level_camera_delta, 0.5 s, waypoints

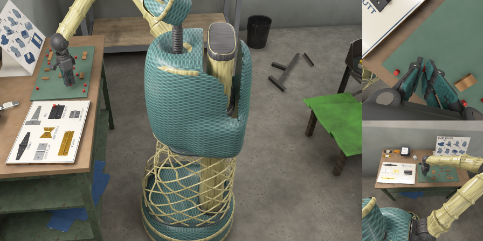R -585 1147 1583, 0 100 0, -60 0 80, 8. Base. Camera 1208, 0 67 74, 100 0 0

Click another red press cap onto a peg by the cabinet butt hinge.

R540482346501500500496 B500500500
